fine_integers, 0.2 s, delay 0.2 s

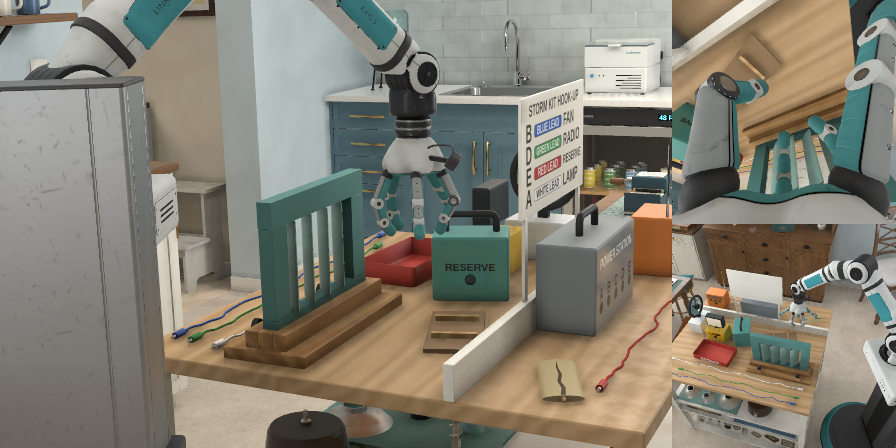R 440 -441 224, -1 1 -100, 23 97 0, 68, tips 0 -42 147, 109 -35 133, 24 34 147, -25 34 147, -113 -37 129. Base. Camera -1334 -474 620, 97 9 -21, 8 -100 -4
44000,-44101,22408,-3598,-31101,-71,6754,0,-4208,14673,10879,-3495,13297,2441,3375,14666,-2457,3354,14693,-11255,-3670,12944,0,0,0

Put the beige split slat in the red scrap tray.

39058,-51114,16907,-2604,-31220,37,6838,0,-4227,14676,11225,-3620,12910,2469,3422,14664,-2396,3410,14657,-11205,-3647,12995,1,-2,-1
